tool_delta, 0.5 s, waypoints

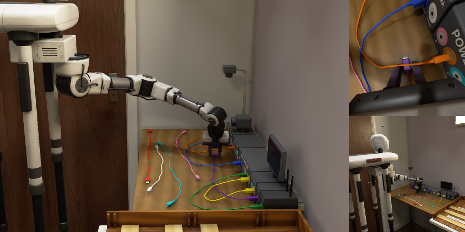R 186 710 1826, 3 90 44, 100 0 -7, 29. Base. Camera 728, 0 28 96, 100 -1 0

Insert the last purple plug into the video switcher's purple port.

R503500506500500500490 B500500500
